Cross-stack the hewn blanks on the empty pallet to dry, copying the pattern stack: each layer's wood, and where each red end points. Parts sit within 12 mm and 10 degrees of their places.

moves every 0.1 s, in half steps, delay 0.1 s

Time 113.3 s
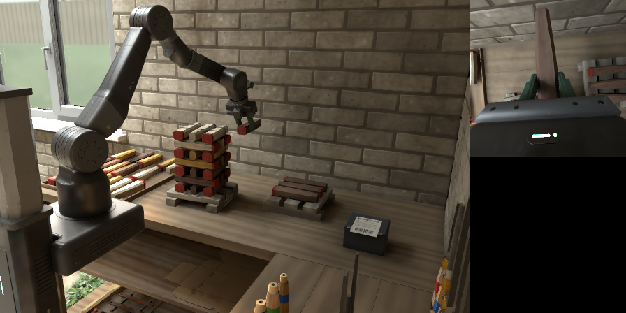C517 R517596639521588543589501455039e441498567

R584532425
R579540425
R578546427
R576550426
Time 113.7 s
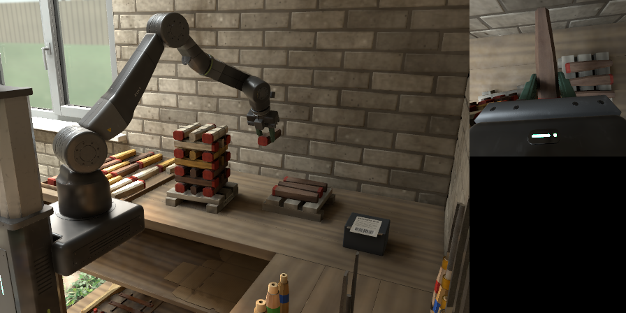C517 R534603625521588543589501455039e450502564

R574552427
R574552427
R574552427
R571552428
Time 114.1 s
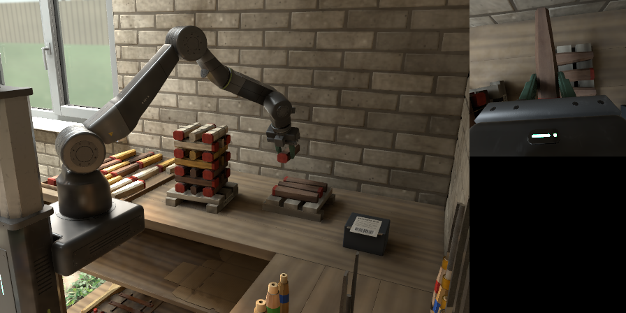C517 R551615609521588543589501455039e464512559

R568550431
R565546436501500498500
R550534449
R533522465
